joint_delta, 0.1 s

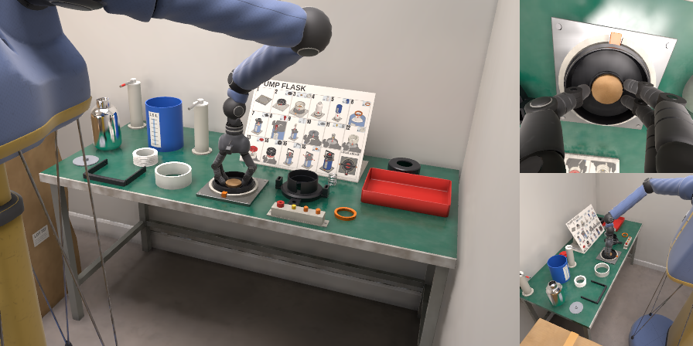R joints 71 48 -108 96 -59 -16 40, 674 -342 42, 0 0 -100, -9 100 0, 55, tips 0 -39 177, 15 38 178, -15 38 178. Torso joints 873. Base. Camera -838 -968 846, 85 30 -43, 34 -94 2

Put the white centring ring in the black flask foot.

R500500500500500500500507t500496500i500502500m500503500 B500500500
